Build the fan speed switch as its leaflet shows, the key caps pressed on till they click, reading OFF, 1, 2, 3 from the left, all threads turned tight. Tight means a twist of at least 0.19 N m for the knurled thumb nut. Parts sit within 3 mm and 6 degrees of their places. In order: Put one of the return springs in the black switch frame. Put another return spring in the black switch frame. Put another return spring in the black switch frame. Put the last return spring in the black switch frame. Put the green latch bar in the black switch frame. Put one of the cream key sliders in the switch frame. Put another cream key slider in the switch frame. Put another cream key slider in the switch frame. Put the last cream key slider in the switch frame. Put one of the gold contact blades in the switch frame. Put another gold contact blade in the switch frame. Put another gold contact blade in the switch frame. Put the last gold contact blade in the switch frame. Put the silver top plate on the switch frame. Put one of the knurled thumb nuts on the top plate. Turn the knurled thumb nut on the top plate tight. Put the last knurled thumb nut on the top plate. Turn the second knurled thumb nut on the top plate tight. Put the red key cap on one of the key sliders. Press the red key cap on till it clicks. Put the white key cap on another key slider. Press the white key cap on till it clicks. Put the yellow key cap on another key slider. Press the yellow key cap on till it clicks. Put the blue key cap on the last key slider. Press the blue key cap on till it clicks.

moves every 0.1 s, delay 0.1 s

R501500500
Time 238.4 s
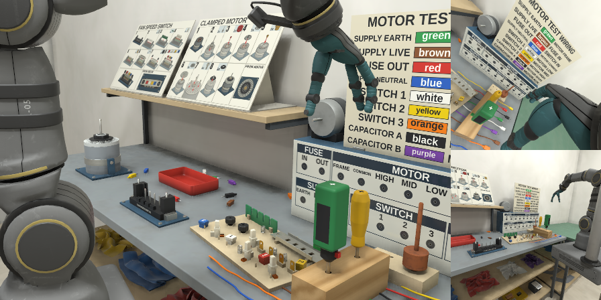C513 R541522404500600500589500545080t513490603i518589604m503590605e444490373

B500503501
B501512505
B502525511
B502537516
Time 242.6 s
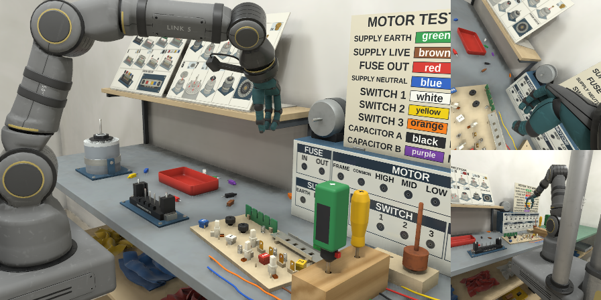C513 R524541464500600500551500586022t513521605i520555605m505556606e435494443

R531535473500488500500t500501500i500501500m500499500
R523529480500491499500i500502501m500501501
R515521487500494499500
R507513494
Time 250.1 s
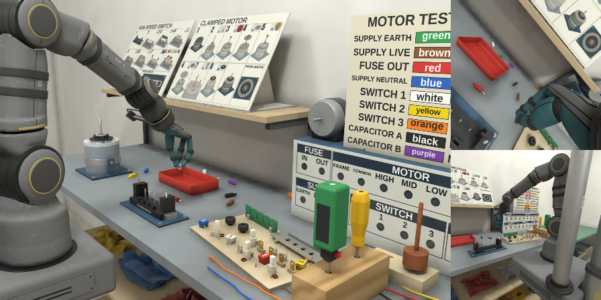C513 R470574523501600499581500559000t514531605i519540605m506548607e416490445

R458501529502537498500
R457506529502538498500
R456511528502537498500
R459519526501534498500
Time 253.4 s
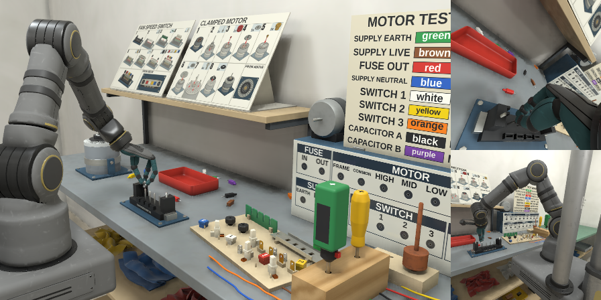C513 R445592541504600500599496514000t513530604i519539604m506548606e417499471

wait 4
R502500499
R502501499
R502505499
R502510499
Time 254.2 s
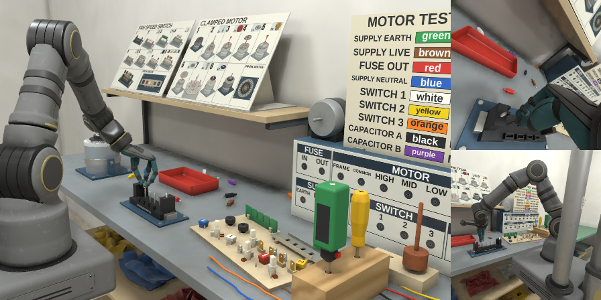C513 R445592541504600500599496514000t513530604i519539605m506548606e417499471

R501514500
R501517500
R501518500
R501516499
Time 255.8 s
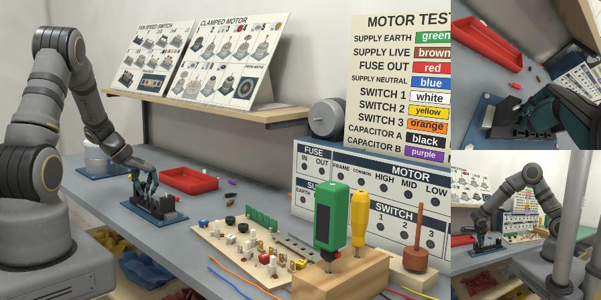C513 R445601541504600500599496514003t513529605i518540605m506549607e418502476

Rt500495500i500509502m500505500
Rt500497500i501512501m500503499
Rt500499500i501508500
Rt500501500i501506499
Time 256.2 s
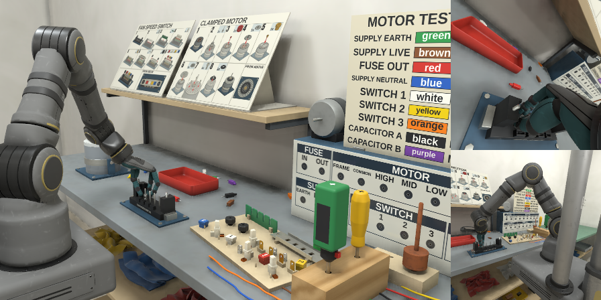C513 R445601541504600500599496514013t513525605i519548607m506553606e418502476

Rm499499499
Ri501502500
hold
hold
R501494499t500498500i500503500m500503500
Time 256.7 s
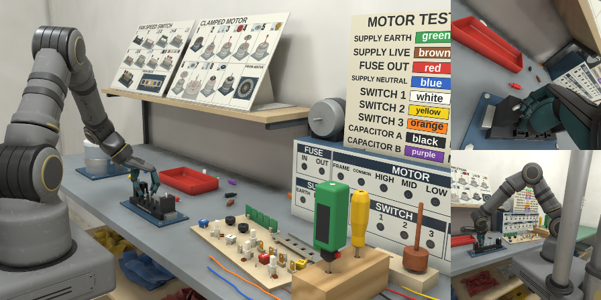C513 R445601541504600500599496514013t513526605i520552606m505552605e418502476

R502487498
R505478495500504500500
R509472489500509500500
R517471480501517500500
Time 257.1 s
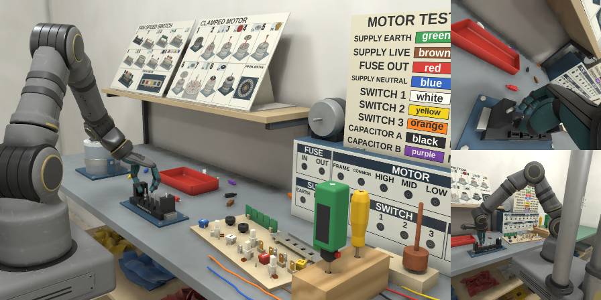C513 R446596540504600500599496512018t513524605i520555606m505555605e418501474

R525473470501524501500
R532477463501530501500
R535482459500534501500
R536487458500536501500
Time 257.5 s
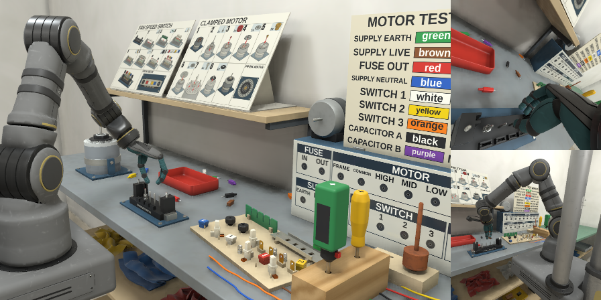C513 R454588531503600501599497486018t513524605i520555606m505555605e418497468

R536490457500536501500
R536493457501536500500
R536495457501536500500
R537496457500536500500
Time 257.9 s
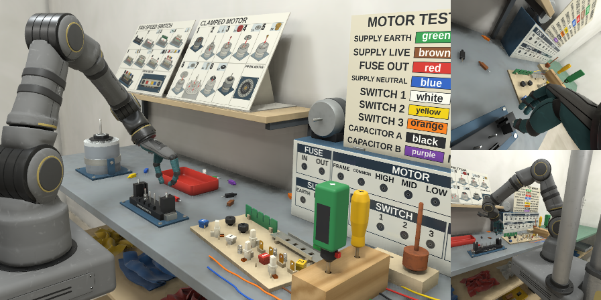C513 R465585518503600501586498449018t513524605i520555606m505555605e420496465

R537498457500536501500
R537499456500536501500
R536501456500537501500
R536502456500537501500
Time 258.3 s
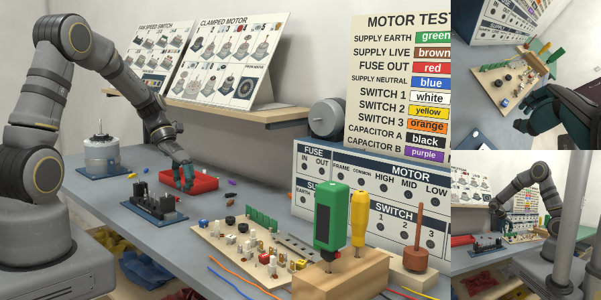C513 R476584504502600500560499420018t513524605i520555606m505555605e424497465

R536503456500536500500
R537504456500536500500
R537505457500536500500
R537507457501536501500
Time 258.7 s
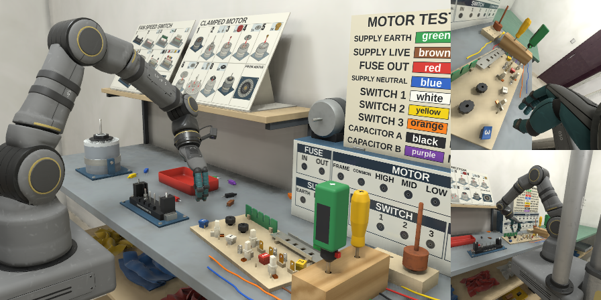C513 R488586490501600500523500403018t513524605i520555606m505555605e430499466

R536508457501536501500
R536510457500536500500
R535513457500535500500
R533516460500533500500
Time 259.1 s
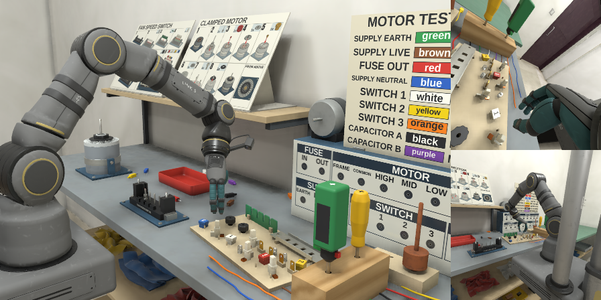C513 R499588477500600500484500401018t513524605i520555606m505555605e440504468

R530519464500529500500
R523520473500522500500
R515518482500514500500
R508512490500508500500
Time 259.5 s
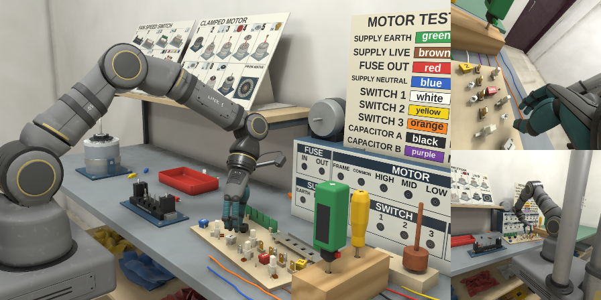C513 R508594466500600500455500411018t513524605i520555606m505555605e450511468

hold
R501502498
hold
hold
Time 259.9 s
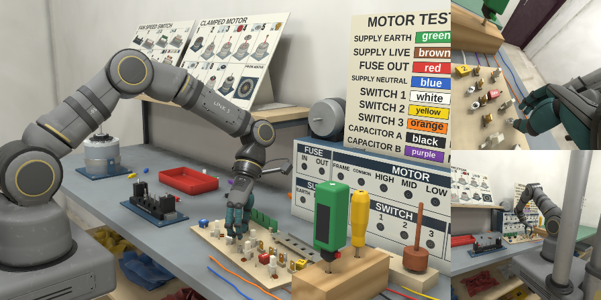C513 R509596465500600500450500413018t513524605i520555606m505555605e453514468

hold
hold
hold
hold
R500500501
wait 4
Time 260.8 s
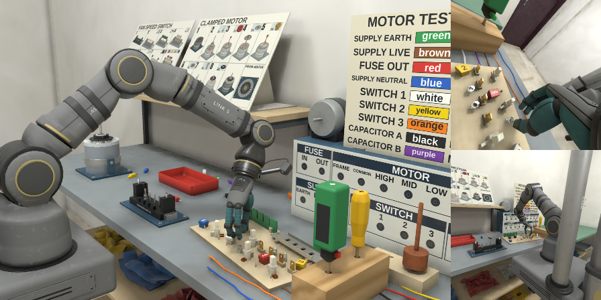C513 R509597465500600500450500413018t513524605i520555606m505555605e453514468

hold
R500503500
R500508500
R501516500500499500500
R501522499
R501521499
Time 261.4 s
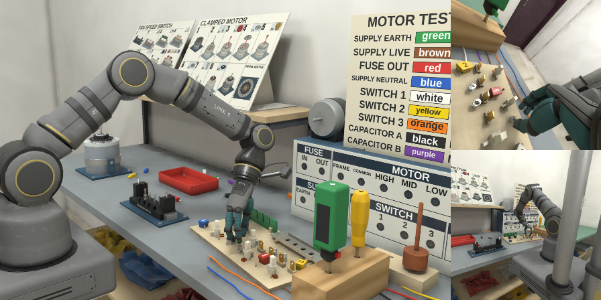C513 R509600465500600500451500413018t513524605i520555606m505555605e454515469

R500517499
R500510500
R500505500
hold
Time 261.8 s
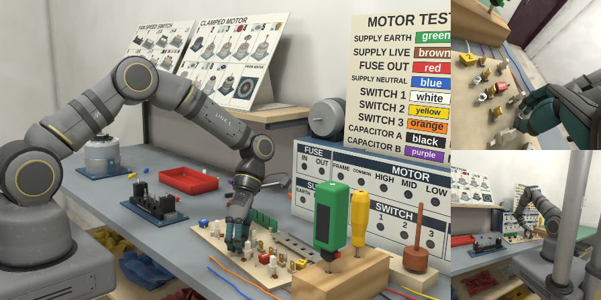C513 R509605465500600500451500413018t513524605i520555606m505555605e455517470

hold
hold
Rt500504500i500496500m500498500
Rt500506500i500494500m500496500
Rt500506500i500494500m500496500
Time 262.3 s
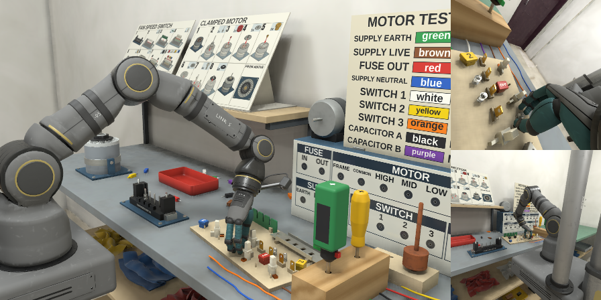C513 R509605465500600500451500413015t513526605i520553606m505554605e456518470

Rt500505500i500493500m500495500
Rt500505500i500494500m500495500
Rt500505500i500493499m500495500
Rt500503499i500497499m500499500
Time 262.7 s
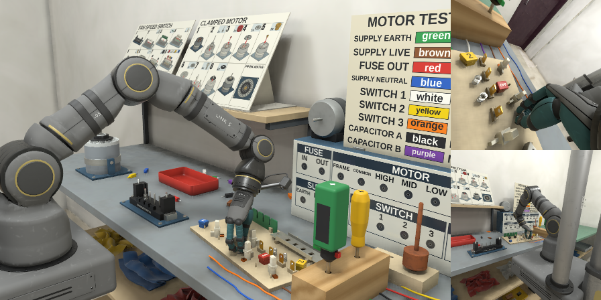C513 R509605465500600500451500413004t513531605i520546606m505549606e456518470

Rt500504498m500499499
R500499500i499500499
R500494501500499500500
R498488503500498500500
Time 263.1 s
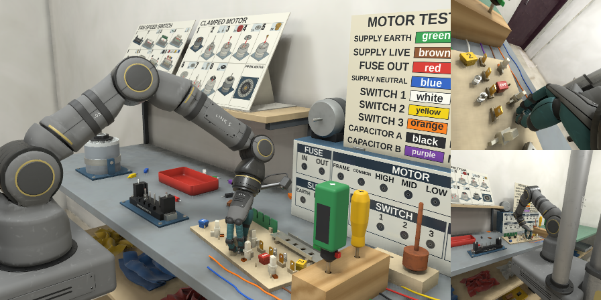C513 R509605465500600500451500413003t513532604i520545605m505550606e455518470

R491481510500492500500
R484476518500485500500
R476475527500477500500
R471476534500472500500
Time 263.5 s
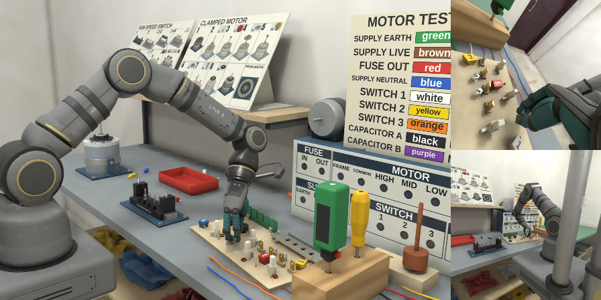C513 R506599469500600500460500408003t513532604i520545605m505550606e452514470

R467479537500469500500
R466481539500468499500
R465484540499467499500
R465486540499467499500
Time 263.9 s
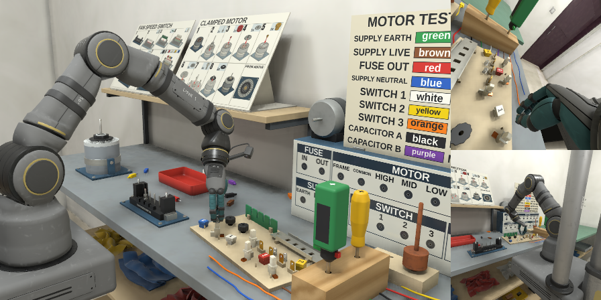C513 R496593480501600500493500400003t513532604i520545605m505550606e440505470

R464488541499467500500m500497498
R464489541499467500500
R464490541499467500500
R465491541500467500500
